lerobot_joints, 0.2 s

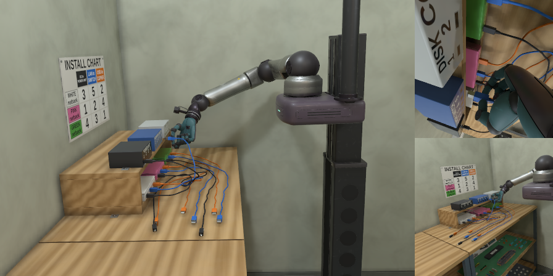R joints 76 95 70 92 138 -42 -76, 568 -65 153, 47 88 -3, -2 -3 -100, 2, tips 18 34 106, 19 57 108, 7 45 63, -11 42 56, -22 42 51. Torso joints 848. Base. Camera 341 1432 496, 5 -97 -22, -100 -4 -5
{"j1.pos": 75.8, "j2.pos": 94.7, "j3.pos": 69.6, "j4.pos": 92.0, "j5.pos": 138.0, "j6.pos": -42.0, "j7.pos": -76.3, "grip.pos": 2, "thumb_x.pos": 17.8, "thumb_y.pos": 34.4, "thumb_z.pos": 106.2, "index_x.pos": 18.9, "index_y.pos": 56.9, "index_z.pos": 108.3, "middle_x.pos": 6.7, "middle_y.pos": 45.3, "middle_z.pos": 62.8, "ring_x.pos": -10.5, "ring_y.pos": 42.4, "ring_z.pos": 55.8, "little_x.pos": -22.1, "little_y.pos": 41.8, "little_z.pos": 50.5, "t1.pos": 848.2, "forward.pos": 0.0, "left.pos": 0.0, "turn_left.pos": 0.0}

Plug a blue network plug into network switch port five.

{"j1.pos": 74.0, "j2.pos": 94.2, "j3.pos": 69.7, "j4.pos": 90.2, "j5.pos": 138.7, "j6.pos": -43.2, "j7.pos": -74.6, "grip.pos": 0, "thumb_x.pos": 19.6, "thumb_y.pos": 50.5, "thumb_z.pos": 97.0, "index_x.pos": 21.8, "index_y.pos": 40.9, "index_z.pos": 97.5, "middle_x.pos": 6.7, "middle_y.pos": 44.6, "middle_z.pos": 62.4, "ring_x.pos": -10.8, "ring_y.pos": 42.7, "ring_z.pos": 55.6, "little_x.pos": -21.4, "little_y.pos": 41.0, "little_z.pos": 51.2, "t1.pos": 848.2, "forward.pos": 0.0, "left.pos": 0.0, "turn_left.pos": 0.0}
